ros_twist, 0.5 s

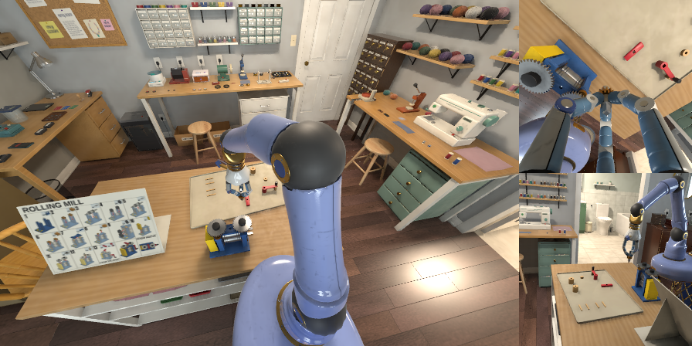R 459 137 228, 1 -3 -100, 30 -95 3, 10, tips 0 -11 146, 11 6 146, -12 7 146. Base. Camera 19 137 784, 69 -12 -72, -17 -98 0

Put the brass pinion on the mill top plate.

twist: {linear: {x: -0.176, y: 0.110, z: -0.054}, angular: {x: -0.02, y: 0.00, z: -0.04}}
gripper: {position: 0.000}
thumb: {thumb_x: 0.000, thumb_y: 0.000, thumb_z: 0.000}
index: {index_x: 0.000, index_y: 0.000, index_z: 0.000}
middle: {middle_x: 0.000, middle_y: 0.000, middle_z: 0.000}
cmd_vel: {linear: {x: 0.000, y: 0.000}, angular: {z: 0.000}}
